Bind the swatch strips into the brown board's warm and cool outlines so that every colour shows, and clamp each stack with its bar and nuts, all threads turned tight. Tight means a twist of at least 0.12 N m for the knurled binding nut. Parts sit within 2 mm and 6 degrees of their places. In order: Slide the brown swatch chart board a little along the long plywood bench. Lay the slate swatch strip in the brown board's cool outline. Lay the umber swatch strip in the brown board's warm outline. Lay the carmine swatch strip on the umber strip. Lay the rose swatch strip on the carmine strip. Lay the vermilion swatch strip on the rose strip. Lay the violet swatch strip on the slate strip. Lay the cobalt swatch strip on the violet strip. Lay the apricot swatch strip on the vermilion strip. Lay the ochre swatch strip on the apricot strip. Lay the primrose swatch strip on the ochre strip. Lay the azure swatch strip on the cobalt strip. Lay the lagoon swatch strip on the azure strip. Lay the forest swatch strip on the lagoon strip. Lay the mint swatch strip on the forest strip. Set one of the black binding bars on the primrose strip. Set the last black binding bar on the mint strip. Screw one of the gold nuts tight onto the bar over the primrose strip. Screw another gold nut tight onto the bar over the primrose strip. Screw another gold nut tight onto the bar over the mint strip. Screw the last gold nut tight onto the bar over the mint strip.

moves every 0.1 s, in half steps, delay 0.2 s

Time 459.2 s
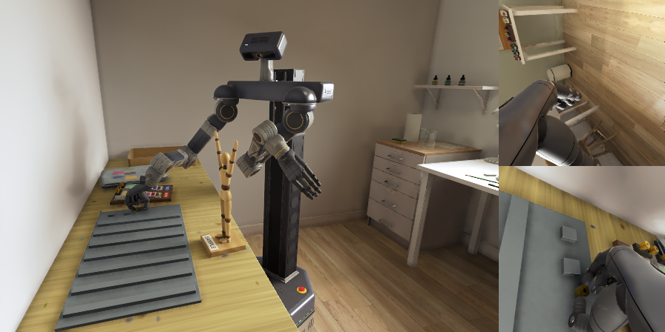C516 R384632533500600500402500518006t517532607i518562608m506544574r490540566l478539559e420592606 L549588496569565531485471594096t515512623i521394624m504394625r487393622l472396602e499589565

Rt500500498i500498498m500500499r500500499
Rt500502498i500497498m500500497r500500497l501500497
Rt500502498
Rt500503499i500496499m500500497r500500497
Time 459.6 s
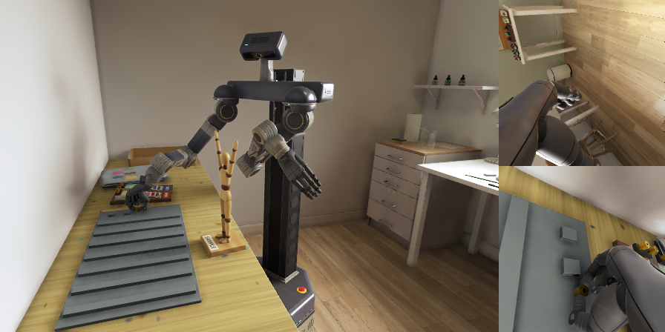C516 R384632533500600500402500518005t518532606i518560608m506544574r490540566l478539559e420592606 L549588496569565531485471594096t515512623i521394624m504394625r487393622l472396602e499589565

R503486500t500503499m500500497r500500497l501500498e490492497
R503472500i501496499m500500497l500500498e486488495
R499458502t501504499m500500497r500500497l500500498e486486495
R499446504m500500497r500500497l500500498e485484494
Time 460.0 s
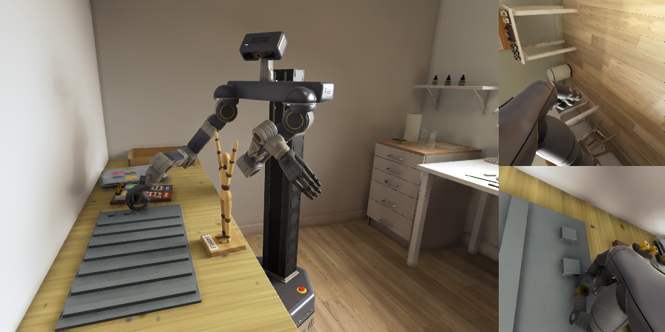C516 R384629533500600500402500519003t517533606i518559608m506544569r490540561l479539555e419591606 L549588496569565531485471594096t515512623i521394624m504394625r487393622l472396602e499589565

R496442509e484484498
R490446517500498500500m500500497r500501498l500501498e484484508
R476456537500480500500e487492542
R462466557500460500500e495498583
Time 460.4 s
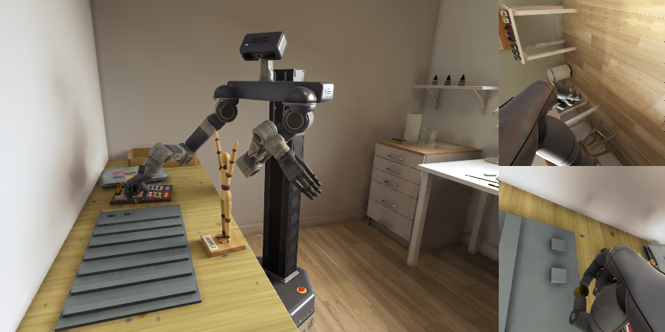C516 R383618535500600500402500518003t518533606i519559608m506544566r490540559l479540553e415588606 L549588496569565531485471594096t515512623i521394624m504394625r487393622l472396602e499589565

R451482576500444500500i500496498m500501499r499501499l500501499e509504612
R444494585500434500500e522504624
R442498589501430498500e533500619
R442498589500430500500e532486606
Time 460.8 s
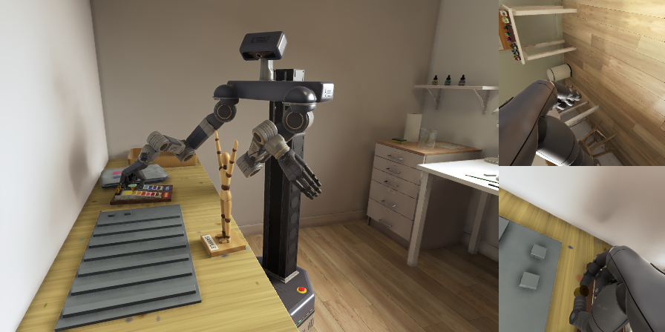C516 R373613551500600500402501479004t518533606i518559608m506545564r490542557l478541552e417588628 L549588497569565531485471594096t515512623i521394624m504394625r487393622l472396602e499589565

R441498590500430500500
R441498593500430500500
R440498592498430499500
R442498589498430499500
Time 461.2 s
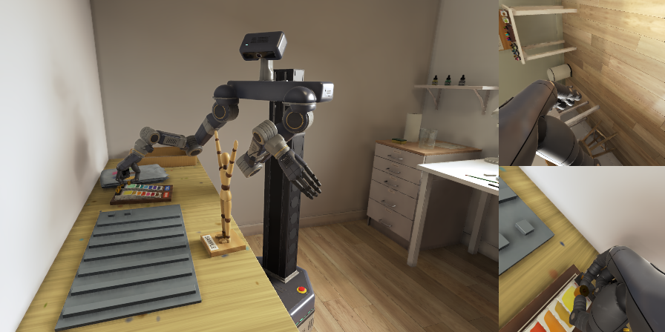C516 R361613568501600501422501437004t518533606i518559608m506545564r490542557l478541552e423583648 L549588497569565531485471594096t515512623i521394624m504394625r487393622l472396602e499589565

R449502579499442502500
R458510566499460502500
R473520542499478502500
R488524521
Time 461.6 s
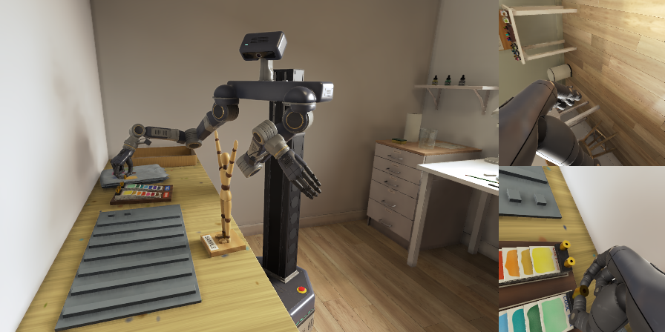C516 R349614587501600500458501409004t518533606i518559608m506545564r490542557l478541552e420576653 L549588497569565531485471594096t515512623i521394624m504394625r487393622l472396602e499589565

R497516508
R500504503
hold
hold
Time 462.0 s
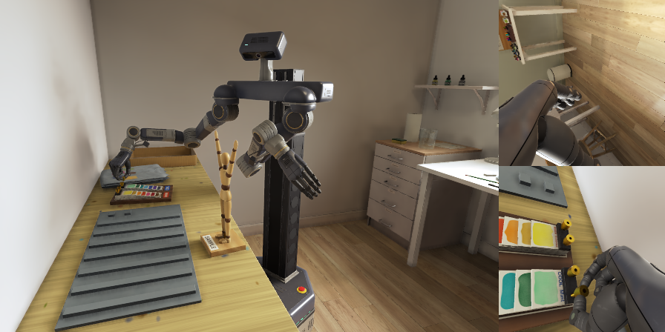C516 R346618591500600500463500407004t518533606i518559608m506545564r490542557l478541552e420577652 L549588496569565531485471594096t515512623i521394624m504394625r487393622l472396602e499589565

R502500497
R501504496t500505498i501495497r500501500e494494498
R500506497i501494497m500500499r500501499
R502504501
R503504500r500501499l500501499
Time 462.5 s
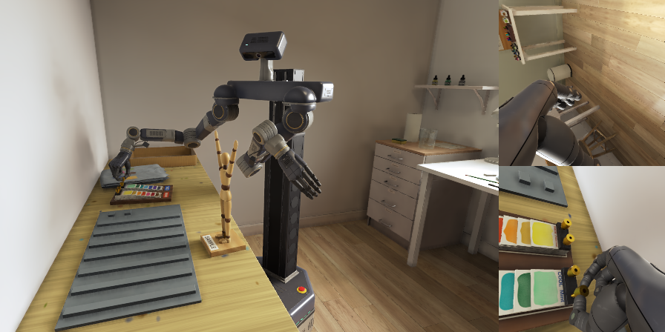C516 R345619591500600500463500407004t518533606i518559608m506545564r490542557l478541552e420576652 L549588497569565531485471594096t515512623i521394624m504394625r487393622l472396602e499589565

R503504500
R503506500
R503506500
hold
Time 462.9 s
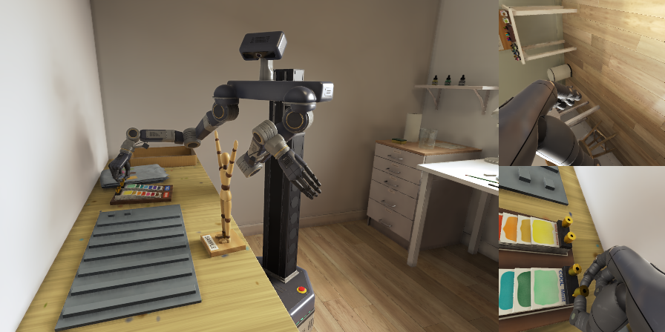C516 R345621591500600500463500407004t517533606i518559608m506545563r490543556l478542551e420577651 L549588497569565531485471594096t515512623i521394624m504394625r487393622l472396602e499589565

hold
R504500501500538500500t501509496i502491496l501499501e524524505
R506500502501578498500t502514493i503487493e547548504
R508500503500594500500
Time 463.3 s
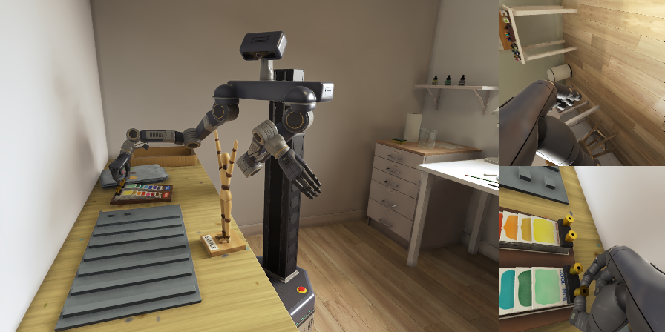C516 R345621591500600500460500408004t517533606i518559608m506545563r490543556l478542551e422579652 L549588497569565531485471594096t515512623i521394624m504394625r487393622l472396602e499589565

R509500501500596500500
R510500497500600500500l500501499
R509500494502604501500
R507500493502604501500e483520444
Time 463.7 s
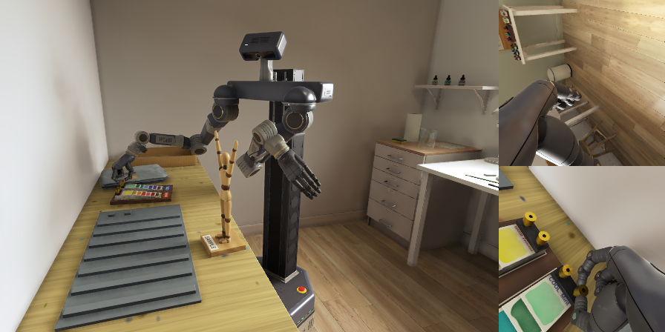C516 R346621592501600500406501465002t516534606i525558608m506545563r490543556l478541551e430589649 L549588497569565531485471595096t515512623i521394624m504394625r487393622l472396602e499589565

R506500495500606500500e466506437
R505500493500606500500t505511494e453494428
R503500492502606501500t505510495i496488493e446484420
R503500492502578501500t502505497i497493496
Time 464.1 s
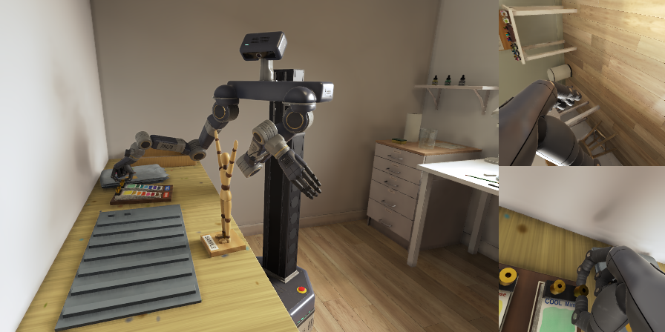C516 R347621592501600499409501542002t516534606i525558608m506545563r490543556l478542551e424591636 L549588497569565531485471595096t515512623i521394624m504394625r487393622l472396602e499589565

Rt499500500i501500500
R504498498500478500500t498499500i504501500
R501498498500430500500t499497500i503503500
R502498501501404498500t500496501i501503500e543512570
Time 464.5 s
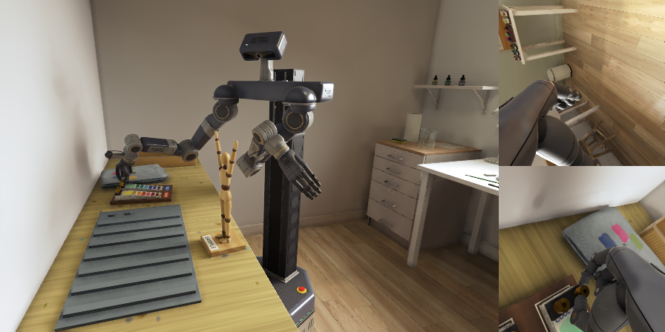C516 R347621591500600500426500568003t516534606i523559608m506545563r490543556l478542551e420590630 L549588496569565531485471594096t515512623i521394624m504394625r487393622l472396602e499589565

R502498504500396500500t501497500i501504500m500500501r500500501l500499501
R500498503499396502500i498503500m500499505r500498503l500498503e534494566
R500496500497396500500t502500500i496502500m500498507r500499503l501498505
R500496500498398499500i495500500m500499508r500498506l500499503
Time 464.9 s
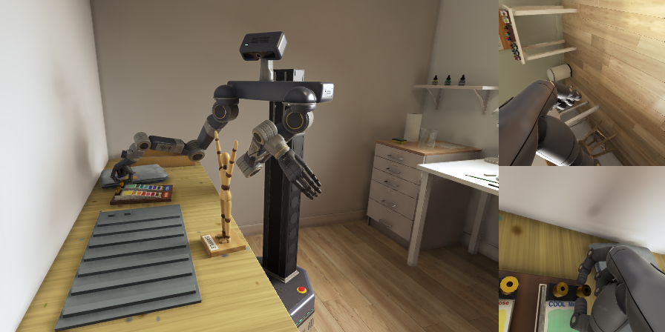C516 R347622591501600501400501503009t516530607i525563608m506545563r490543557l478542551e429591644 L549588497569565531485471594096t515512623i521394624m504394625r487393622l472396602e499589565

R499496502500402500500t501500500m500500506l501499505
R499496502497404500500t501502499i497498499m500501504r500499506l501499505
R499496502497404500500t501510496i499491495m500500501r500500502l501499503
R500496500497428500500t501504500i499498499m500500501r500500503l500500502
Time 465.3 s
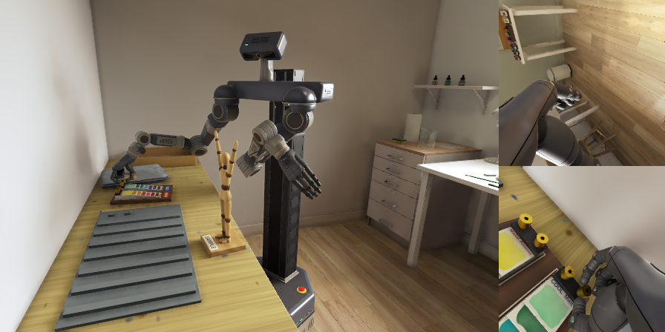C516 R346622591501600501431501427008t517530606i519563608m506543573r490541563l479539558e426584652 L549588497569565531485471594096t515512623i521394624m504394625r487393622l472396602e499589565

R503496500499500502500t501509496i501491495m500500499r500500499l500500499e499494504
R504496501500566500500t502515492i503485491m500500497r500500497l501500497
R506496502500592500500t502518490i504483490r500500497
R506496499500596500500t502517490m500500497r500500497
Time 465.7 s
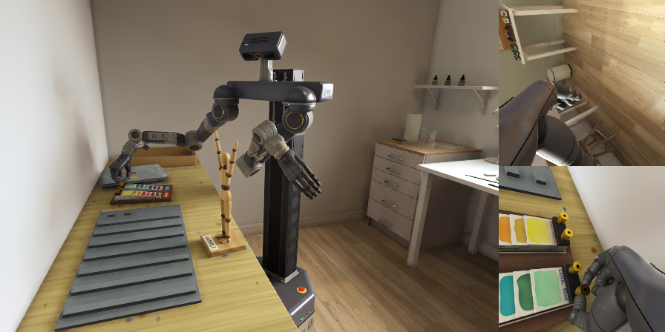C516 R346622591501600501436501423002t518535605i518561607m506543572r490541564l479539558e426582652 L549588496569565531485471594096t515512623i521394624m504394625r487393622l472396602e499589565

R504498498502598501500t501515491i502483491m500500497r500500497l501501498
R504498498502600501500t501513492i503485492m500500497l500500498
R504498498500602503500t501511493i503487493m500500497r500500497l500500498e479518446
R504498498502606501500t501510494i501489494m500500497r500501497l500500498
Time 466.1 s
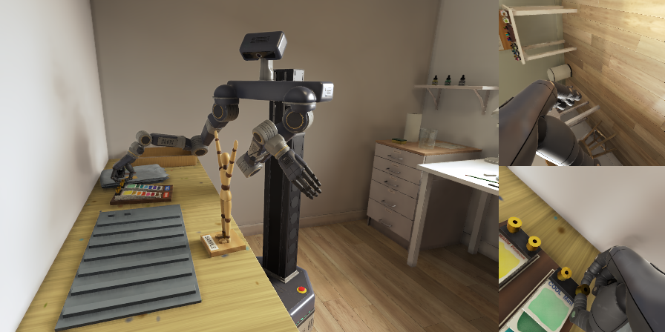C516 R346622592501600500403501476002t518535606i518561608m506544569r490541561l479540555e429589646 L549588497569565531485471594096t515512623i521394624m504394625r487393622l472396602e499589565

R502498497500606500500t501508495i500490495m500500497l500501498
R502498497502604501500t501507496i500492496e448484421
R504496498502574501500t501504498i501497498m500501500
Rt501500500i502500500m500500502r500499501l500499501
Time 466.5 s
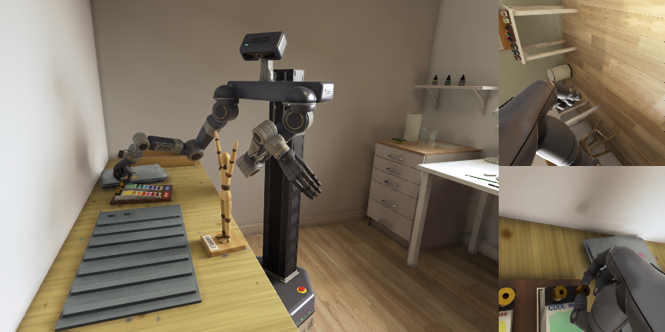C516 R347622591501600499414501552002t517534606i518560607m506544565r490541558l479540553e420589632 L549588496569565531485471594096t515512623i521394624m504394625r487393622l472396602e499589565

R502496501500474500500t500498500i501502500
R502498501501426498500t500497501i501503500e532510555
R502498501501402498500
R502498501500396500500t500499500e542502572
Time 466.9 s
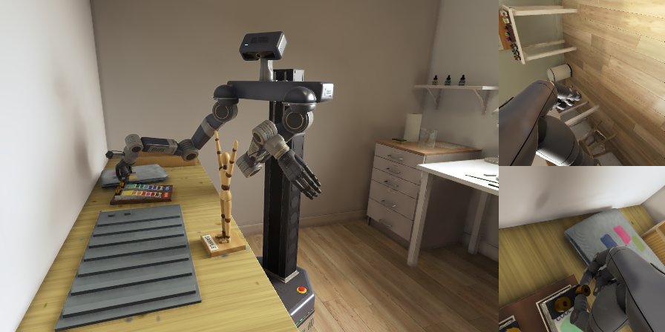C516 R347621591500600500417500556005t517533606i519562608m506544566r490540559l478539553e422590635 L549588496569565531485471594096t515512623i521394624m504394625r487393622l472396602e499589565

R502498501499394502500t500499500m500500502r500500502l501500502
R499498502498394499500i499500500m500500505r500500504l501500503
R499498502498398499500t500499500m500500506r500499504
R499496502497404500500i498500500m500500505r500500502
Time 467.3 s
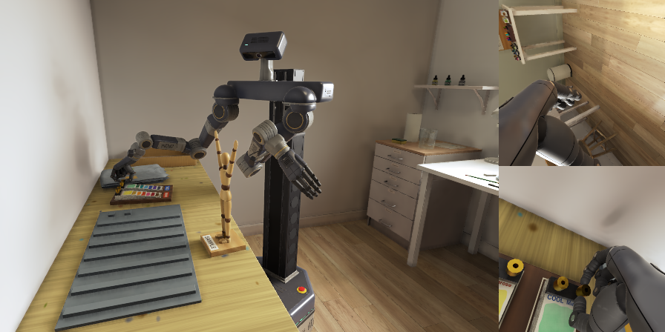C516 R347622591501600501402501482007t517531606i520564608m506543568r490540560l479539554e429588648 L549588497569565531485471594096t515512623i521394624m504394625r487393622l472396602e499589565

R500498500497406500500t500502499i499498499m500500503r500500504l500500503
R500496500497406500500t501510496i501491496m500500499r500501501l500500502
R500496500497420500500t500503499i500498499m500500501r500500503l500500503e455462490
R500496500499456502500t502510496i502491496m500500499r499500499l500501500
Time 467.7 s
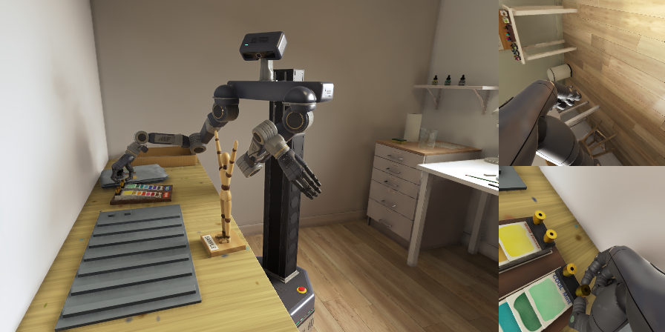C516 R346622591501600501439501421007t517532606i518563607m506543573r491540564l479539558e424581652 L549588497569565531485471594096t515512623i521394624m504394625r487393622l472396602e499589565

R503496500499486502500t502516492i503485491m500500497r500500497l500500498
Rt502518490i504483490r500500497l501500497
Ri503482490m500500497r500500497l501500497
R503498500500516500500t502515492i502484491m500500497r500500497l501501498
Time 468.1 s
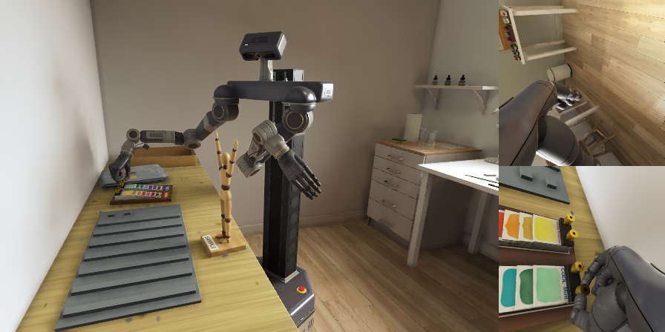C516 R346621591500600500464500407002t517535605i519561607m506543571r490540563l479539557e421578651 L549588497569565531485471594096t515512623i521394624m504394625r487393622l472396602e499589565

R503498500503552500500t502513493i503486492m500500497l500500498
R504500501503580500500t502512494i502488493m500500497r500500497l500500498
R506500499500590500500t503510494i500489494m500500497l500500498
R506500499500592500500t503508495i500491495m500500497r500501497l500501498e524530490
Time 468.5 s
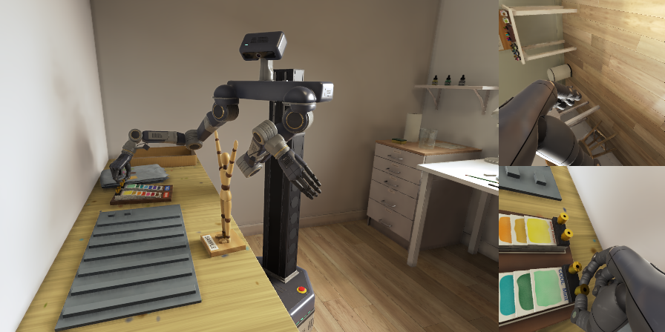C516 R346621591501600501442501419002t516535606i520561608m506543567r490540560l479540555e426582653 L549588497569565531485471594096t515512623i521394624m504394625r487393622l472396602e499589565

R504500498500596500500t502507496i500492496l500501498
R505498496500600500500t502506497i500493497m500501498
R505498496502602501500t502506497i501494497r499501499l500501499e481518444
R504498498502604501500l500501499
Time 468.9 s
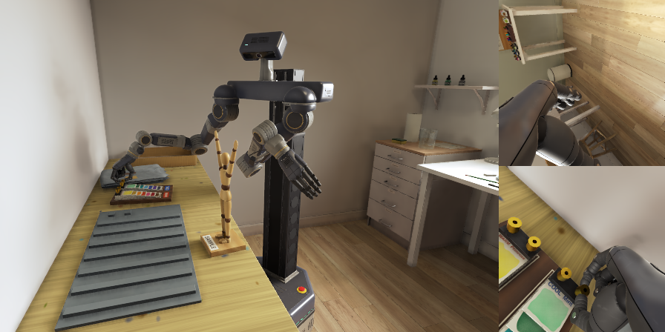C516 R346621591501600500403501476002t517535606i518560607m506543564r491541557l479541552e428588647 L549588497569565531485471594096t515512623i521394624m504394625r487393622l472396602e499589565

R504498498502606501500t502505497i501495497m500501499r499502499e452496426
R502498497502606501500t501505498
R502498497502574501500t500502499i500498499r500501500
Rt500500501i500501500m500499501r500499501
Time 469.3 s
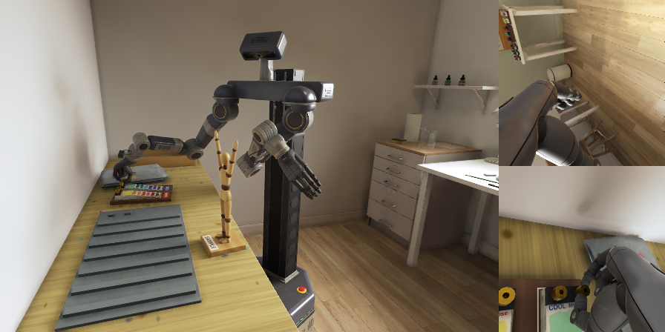C516 R347622591500600499414501552003t517534605i518560607m506545563r490542556l478542551e420588633 L549588497569565531485471595096t515512623i521394624m504394625r487393622l472396602e499589565

R503496500501472498500t500498500i500502500
R502498501501424498500t500497500i500503500r500499500e532508559
R502498504500402500500
R503498502500396500500i500501500e542500572
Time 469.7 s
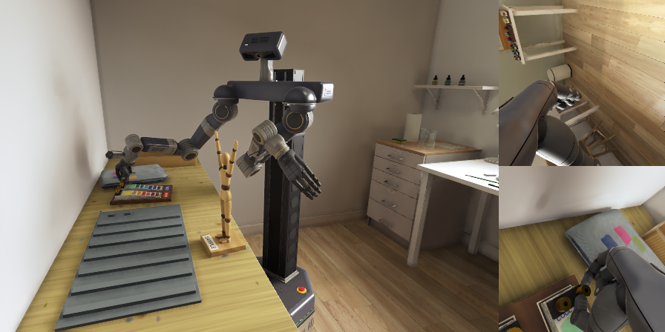C516 R346621591501600500412501548006t517533606i518563607m506544563r490541557l478542551e421589635 L549588496569565531485471594096t515512623i521394624m504394625r487393622l472396602e499589565

R502498501500396500500m500500501r500500501l500499501
R500498500500396500500t501499500m500499506r500500502l500498504
R500498500498398499500m500499507r500499506l500499503e500468549
R499498502497402500500t501499501m500499507r500499505l501499505
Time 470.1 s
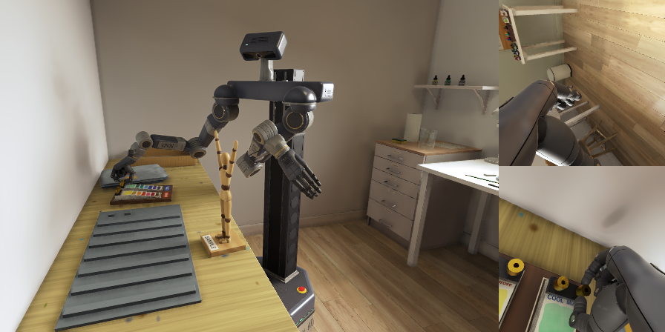C516 R347622591501600501402501482007t517531606i518564607m506544564r490541557l478541551e429587649 L549588497569565531485471594096t515512623i521394624m504394625r487393622l472396602e499589565

R499498502497404500500t500500501m500501506r500499507l501499506
R499496502498404499500t500506498i500494498m500501503r500500504l501499504
R500494500497434500500t500504500i500496500m500501503r500500503l500500503
R503496500499508502500t501508497i501492497m500500499r500501500l501500500e509514494
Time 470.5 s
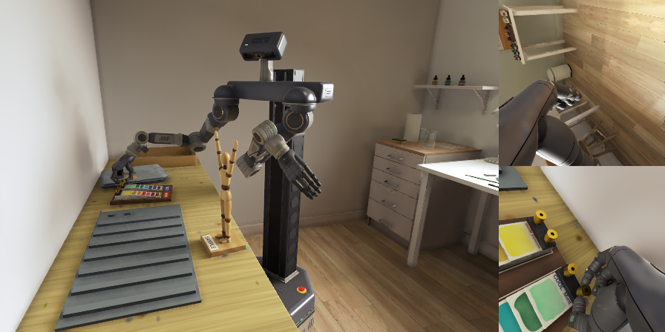C516 R346622591501600501440501420008t518531606i518564607m506543573r490540564l479539558e423579653 L549588497569565531485471594096t515512623i521394624m504394625r487393622l472396602e499589565

R504498501500570500500t502515492i503487492m500500497r500500497l500500498e538540498
R504498501500594500500t503519489i504483489l501500497
R506498499502596501500t503516491i503485491m500500497r500500497
R504498498502598501500i502484491m500500497r500500497l501501498
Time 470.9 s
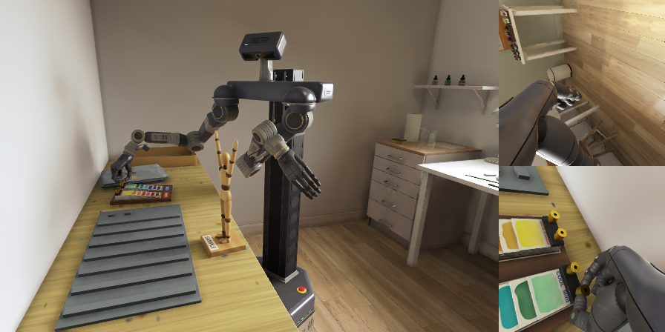C516 R346622591501600500429501430002t517535605i519561607m507544572r490540564l479539558e428585652 L549588497569565531485471594096t515512623i521394624m504394625r487393622l472396602e499589565

R504498498499600502500t502514492i503486492m500500497l501501498
R504498498500604503500t502512493i502488493m500500497r500500497l500500498
R504498498502606501500t502510494i501489494m500500497l500500498e462502436
R502498497502606501500t502509495i501490495m500500497r500501497l500500498
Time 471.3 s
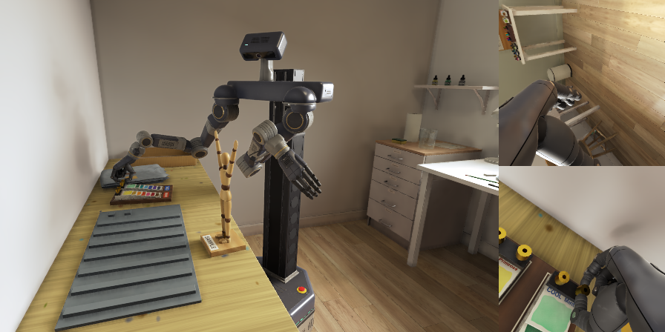C516 R347622591501600500400501497002t517535606i519561607m507544568r490540561l479540555e428591642 L549588497569565531485471594096t515512623i521394624m504394625r487393622l472396602e499589565

R501496498502602501500t502508496i502492496r500500498
R502496497502568501500t501504499i501497499m500500501r500500499l501500500
R501496498502524501500t501500500i500501500r500500502l500500501
R502496501500468500500t500498500i499502500r500500502e509500526
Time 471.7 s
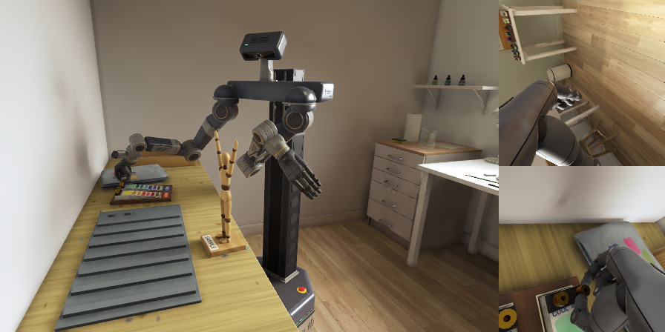C516 R347622591500600500424500566002t517535606i518561607m507544565r490541558l479540553e419589629 L549588496569565531485471594096t515512623i521394624m504394625r487393622l472396602e499589565

R502498501500422500500t500497501i499503500l500500501
R502498501500402500500e543510570
R502498501500396500500t500499500
R502498501500394500500m500500503r500500502l500500502
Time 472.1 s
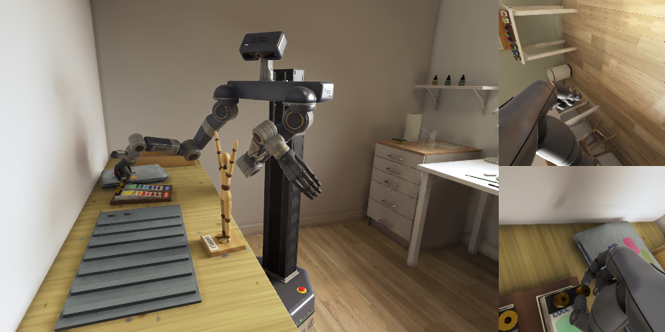C516 R347622591500600500404500528006t517532606i518563608m507544567r490540560l479540554e425591638 L549588497569565531485471594096t515512623i521394624m504394625r487393622l472396602e499589565

R500498500498396499500t500499500m500500505l501499502e514476556
R499498502498400499500m500500506l501499503
R499498502499402502500i500499500m500500505r500500505l500499504
R499498502497404500500t501503499i501497499l500500503
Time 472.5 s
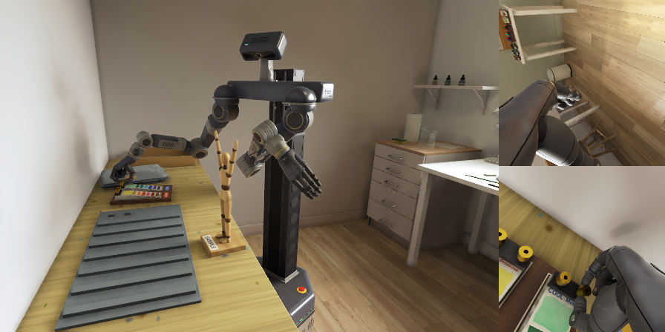C516 R346622591501600501408501461007t517531606i518564608m507544570r490540562l479539556e429587650 L549588497569565531485471594096t515512623i521394624m504394625r487393622l472396602e499589565

R500496500498406499500t502511495i502490495m500500499r500500501l500501501
R500494497497422500500t501504499i501497499m500500501r500500501l500500501
R501494498497460500500t501509496i502490495m500500498r500500498l500500499
R503494500499490502500t502516491i503484491m500500497r500500497l500500497
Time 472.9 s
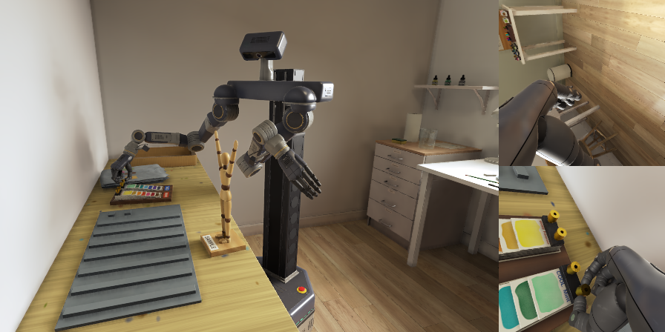C516 R346622591501600501455501411003t518534605i518561607m507544573r490540565l479539559e421579651 L549588497569565531485471594096t515512623i521394624m504394625r487393622l472396602e499589565

Rt502518490i503483490l501501497
Rm500500497r500500497
R503498500500518500500t502515492i503486492m500500497r500500497l501501498
R503500500500556500500t502513493i502487493m500500497l500500498e527518517
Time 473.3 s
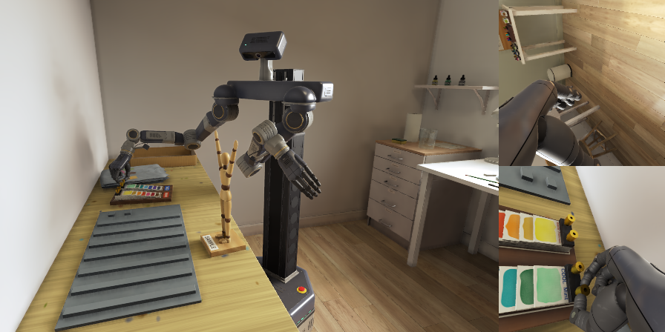C516 R346621591500600500464500407002t518535606i518561607m507544570r491540562l479540556e421579650 L549588497569565531485471594096t515512623i521394624m504394625r487393622l472396602e499589565

R506500499500584500500t502511494i500489494m500500497r499500497l500500498
R507500497500592500500t502509495i497491495m500500497r499501497l500500498
R503500500502592501500t503508496i501492496m500500497l500501498
R503500500502594501500t503507496i502493496r500501498l500501498
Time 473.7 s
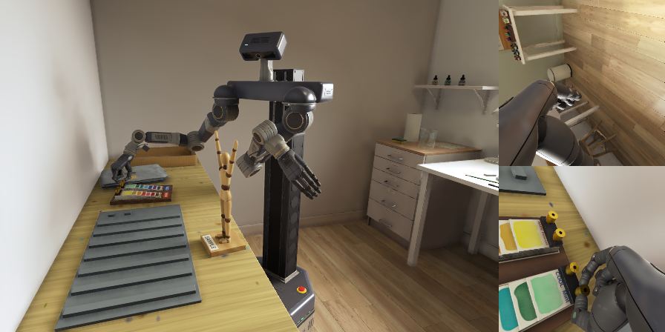C516 R346621591500600500427500432002t516535606i518561608m507544567r490540559l479540554e428584653 L549588497569565531485471594096t515512623i521394624m504394625r487393622l472396602e499589565

R504498498500598500500t502506497i501495497m500501498r500501499
R504498498500602500500t502505497r500501499l500501499e477516442
R504498498502604501500r500501499l500501499
R502498497502606501500m500501499r500501499e450492425
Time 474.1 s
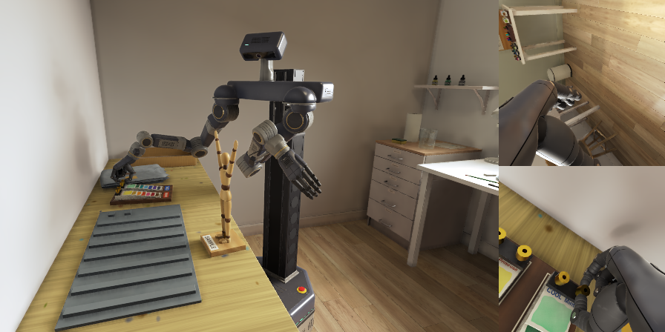C516 R346622591501600499400501497003t517535606i518560608m507544564r490541557l478541552e427590644 L549588497569565531485471594096t515512623i521394624m504394625r487393622l472396602e499589565

R502498497503604500500t501505498i500496498
R502496497503568500500t500502499i500498499
R502496497502522501500t500499500i500501500m500499501r500499501
R503498500500468500500t500498500i500502500
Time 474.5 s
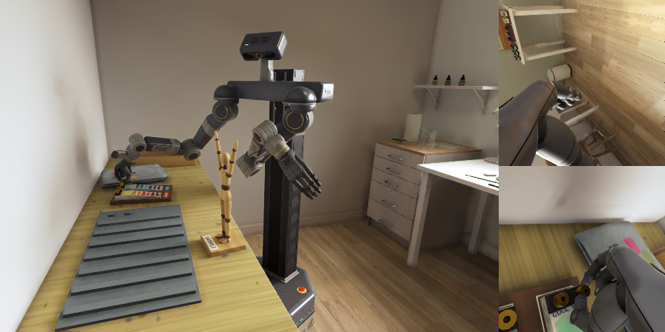C516 R347622591500600500425500566004t517534606i518560607m507545563r490542556l478542551e418588629 L549588496569565531485471594096t515512623i521394624m504394625r487393622l472396602e499589565

R503498502501422498500t501497500i500502500e533510560
R503498502501400498500
R502498501500396500500i500501500e542500572
R502498501498396499500m500500503r500500502l500499501
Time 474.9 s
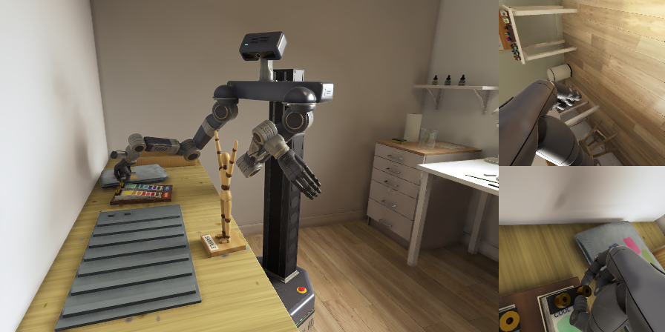C516 R347622591501600500407500537006t517532605i518563608m507544564r490541557l478542551e424590639 L549588497569565531485471594096t515512623i521394624m504394625r487393622l472396602e499589565

R500498503498396499500t500499501m500500506r500500504l501498505
R499498502499398502500m500499507r500499503l500499503e499468546
R499498502497402500500t500500501i500499500m500499508r500499506l501498505
R499498502498404499500t500503499i500498499r500499506l501499505
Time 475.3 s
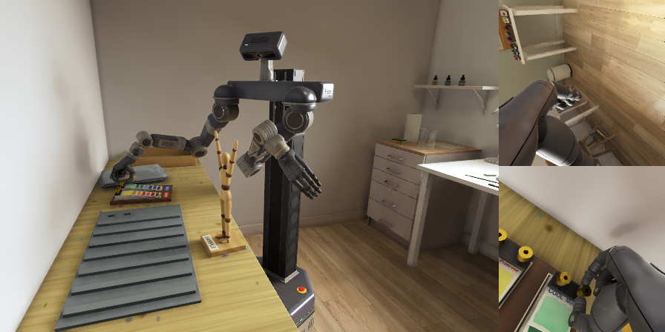C516 R346622591501600501408501461008t518531606i518563608m507544568r490541559l478540554e428586651 L549588497569565531485471594096t515512623i521394624m504394625r487393622l472396602e499589565

R500498500498406499500t501511496i502490496m500500501r500500503l501499503
R501496498497442500500t500503499i500497499m500501501r500500502l500500502
R503496500499516502500t501510496i502490496m500501498r500501499l500500499e512518494
R504498501502574501500t502517491i503485491m500500497r500500497l500500497
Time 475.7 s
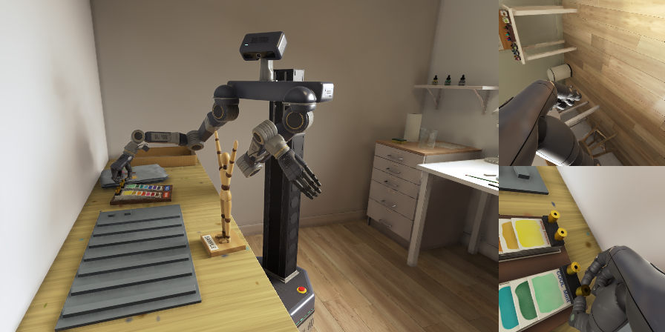C516 R346622591501600501453501411003t518534605i519561607m507543573r490540565l479539558e422579652 L549588497569565531485471594096t515512623i521394624m504394625r487393622l472396602e499589565

R504496501500594500500t502517490
R504496501499596502500t502516491i503484491m500500497r500500497l501501497
R504498498500600503500t502514492i503486492m500500497r500500497l501501498
R504498498502604501500t502512493i503487493m500500497l501501498
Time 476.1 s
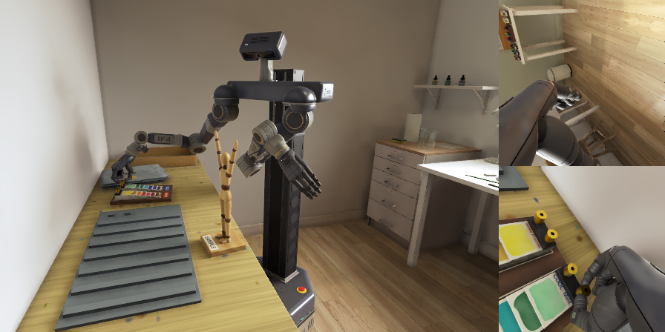C516 R346622591501600500412501453002t517535606i518561607m507543570r490540562l479539556e429587650 L549588497569565531485471594096t515512623i521394624m504394625r487393622l472396602e499589565

R504498498500606500500t502510494i501489494m500500497r500500497l500500498
R503498495500608500500t502509495i500490495m500500497l500500498e460502432
R503496495502608501500t502508496i500492496m500500497r500501497
R502496497502600501500t501506497i501494497r500501499
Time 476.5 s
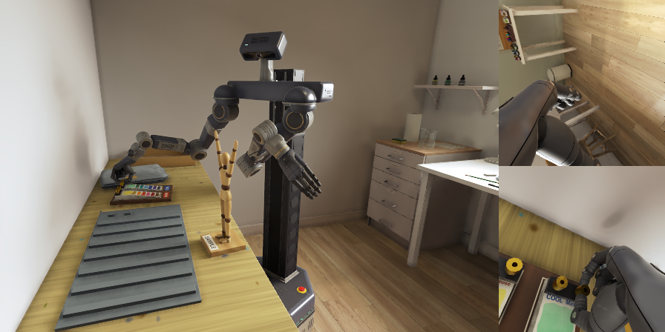C516 R347622591501600499405501530002t517535606i518560607m507544566r491540559l479540553e425591638 L549588497569565531485471595096t515512623i521394624m504394625r487393622l472396602e499589565

R502496497502560501500t501502499i501498499m500500501r500500501
R501496498502512501500t500499500i500501500m500500502l500500501
R502496501500458500500t500497501i500502500e516504536
R502498501500416500500t500497500i500502500
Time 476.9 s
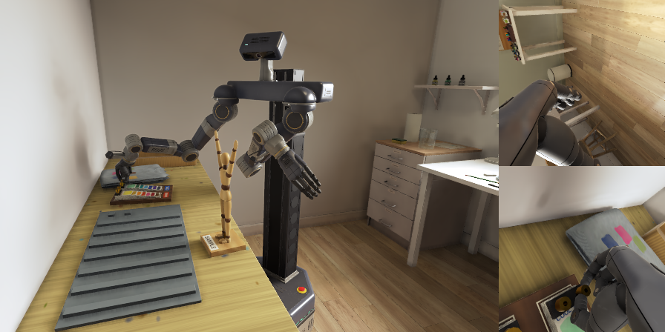C516 R347622591501600500427501569003t517535606i519561608m507544565r491541558l479540552e419590628 L549588496569565531485471594096t515512623i521394624m504394625r487393622l472396602e499589565

R503498502500400500500e545510571
R502498501500396500500
R500498500500396500500i500501500m500500502r500500502l500500502
R500498500499396502500t500499500m500500504r500500503e512476555
